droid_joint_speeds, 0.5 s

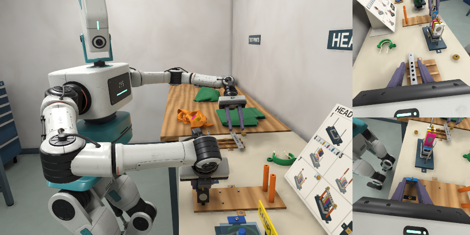R joints 73 58 -80 83 -57 77 -83, 475 -220 47, -11 65 -75, 98 18 0, 35. L joints 83 47 -89 62 -47 67 -77, 602 210 82, 13 -72 -68, -98 -18 0, 44. Torso joints 295. Base. Camera 544 -896 489, -19 93 -30, 98 18 -6

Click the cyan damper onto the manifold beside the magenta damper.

[0.14, 0.03, 0.07, 0.06, 0.03, 0.13, 0.15, 0.80, 0.00, 0.00, 0.00, 0.00, 0.00, 0.00, 0.00, 0.66, 0.000, 0.000, 0.000, 0.000]
